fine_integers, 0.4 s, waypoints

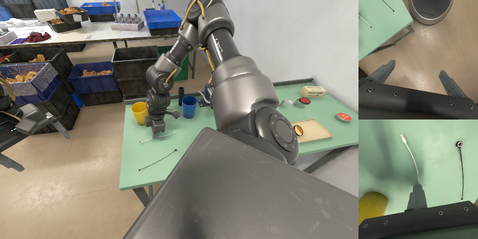R 424 -346 30, 11 17 -98, -82 57 0, 0. L 528 -36 228, 0 0 -100, 0 100 0, 110. Camera 97 -68 578, 38 -57 -73, -83 -56 0
42420,-34555,3036,-13787,26175,1435,0,52780,-3578,22831,9,-31395,-18,11000

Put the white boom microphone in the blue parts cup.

41565,-39899,18258,-13780,26174,1406,28,52637,-3528,22902,5,-31413,-5,11000
